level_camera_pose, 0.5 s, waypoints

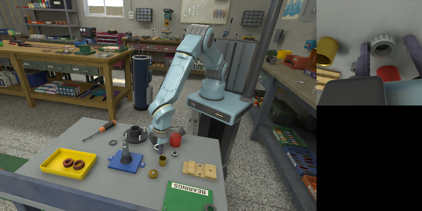R 23 492 539, 0 100 -1, -42 1 91, 53. Camera 505, 1 46 89, 100 -3 0
R506623385500600499458501591053

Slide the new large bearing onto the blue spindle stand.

R506623385499600500457500591029
